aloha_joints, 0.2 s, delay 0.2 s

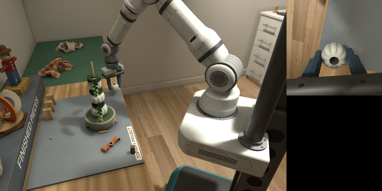R joints 9 43 100 0 36 22, 607 -91 66, 0 0 -100, 52 86 0, 46. Torso joints 489. Base. Camera 41 760 668, 35 -76 -55, -91 -41 -2
[0.162, 0.757, 1.747, -0.006, 0.633, 0.387, 0.42, 0.489, 0.000, 0.000, 0.000]

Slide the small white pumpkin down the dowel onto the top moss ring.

[0.081, 0.578, 1.786, -0.005, 0.775, 0.467, 0.38, 0.489, 0.000, 0.000, 0.000]
